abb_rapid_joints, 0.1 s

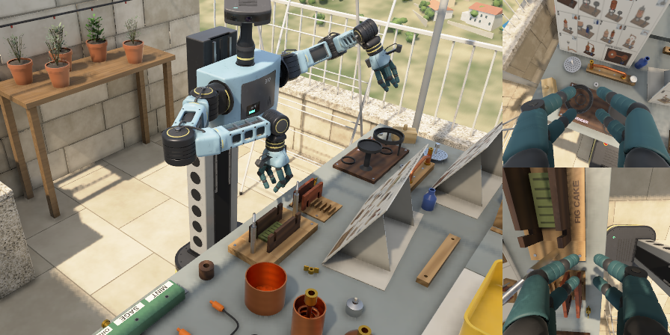R joints 88 67 -86 138 -92 91 72, 343 -196 125, 6 1 -100, -100 1 -6, 19, tips 19 -17 131, 19 18 131, -19 18 131, -19 -18 131. L joints 112 85 -78 124 -99 100 -39, 440 387 323, 51 21 -83, 31 -95 -5, 28, tips 19 22 131, 19 -22 131, -19 -22 131, -19 22 131. Torso joints 608. Base. Camera 1090 -1294 1008, -52 67 -53, 78 62 3
T_ROB_R: MoveAbsJ [88.5,66.6,-86.3,137.9,-91.6,90.5,71.6], vmax, fine, tool0;
T_ROB_R: g_MoveTo 18.8;
T_ROB_R: Set_thumb [19.0,-17.0,130.6];
T_ROB_R: Set_index [18.6,18.0,131.3];
T_ROB_R: Set_middle [-18.6,17.6,130.8];
T_ROB_R: Set_ring [-18.6,-18.0,131.4];
T_ROB_L: MoveAbsJ [112.0,85.2,-77.8,123.5,-98.9,99.9,-39.2], vmax, fine, tool0;
T_ROB_L: g_MoveTo 27.6;
T_ROB_L: Set_thumb [18.6,21.8,130.9];
T_ROB_L: Set_index [18.6,-22.0,131.1];
T_ROB_L: Set_middle [-18.6,-22.0,131.1];
T_ROB_L: Set_ring [-18.6,22.0,131.1];
Set_torso [607.5];
Set_base [0.0,0.0,0.0];

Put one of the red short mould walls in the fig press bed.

T_ROB_R: MoveAbsJ [87.8,50.2,-87.4,132.3,-94.5,89.0,82.6], vmax, fine, tool0;
T_ROB_R: Set_thumb [19.0,-17.2,130.6];
T_ROB_R: Set_index [18.6,17.5,130.8];
T_ROB_R: Set_middle [-18.6,17.4,130.7];
T_ROB_R: Set_ring [-18.6,-17.5,130.9];
T_ROB_L: MoveAbsJ [112.0,85.3,-77.9,123.6,-98.9,99.8,-39.2], vmax, fine, tool0;
T_ROB_L: g_MoveTo 27.8;
T_ROB_L: Set_thumb [18.6,22.5,131.0];
T_ROB_L: Set_index [18.6,-21.7,130.6];
T_ROB_L: Set_middle [-18.6,-21.7,130.6];
T_ROB_L: Set_ring [-18.6,21.7,130.6];
Set_base [0.1,-0.1,0.0];
